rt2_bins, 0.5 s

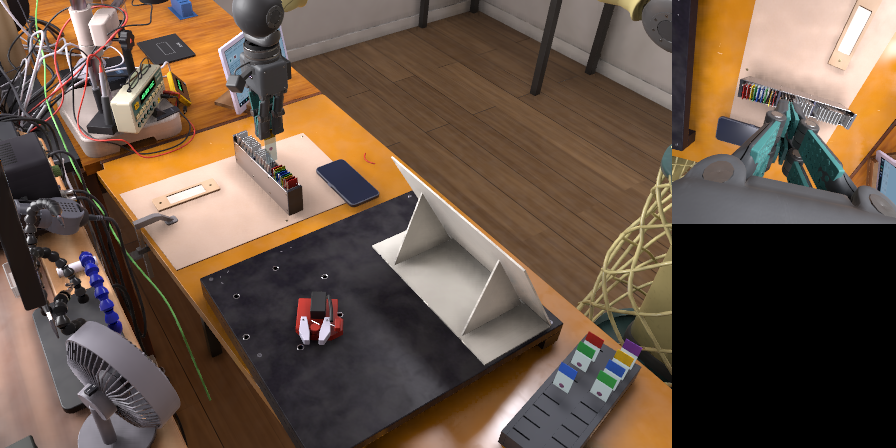R 630 -684 162, 0 0 -100, -6 -100 0, 0. Base. Camera 1157 195 824, -46 -59 -67, -78 62 -1

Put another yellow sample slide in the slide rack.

0 128 129 116 128 128 128 255 128 128 128
